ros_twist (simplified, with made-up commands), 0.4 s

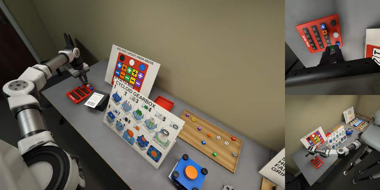R 610 547 109, 1 -1 -100, 100 -1 1, 17. Base. Camera 336 -193 727, 53 42 -74, 64 -77 2

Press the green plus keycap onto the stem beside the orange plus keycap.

twist: {linear: {x: -0.035, y: 0.050, z: -0.095}, angular: {x: 0.00, y: 0.01, z: 0.03}}
gripper: {position: 0.009}
cmd_vel: {linear: {x: 0.000, y: 0.000}, angular: {z: 0.000}}
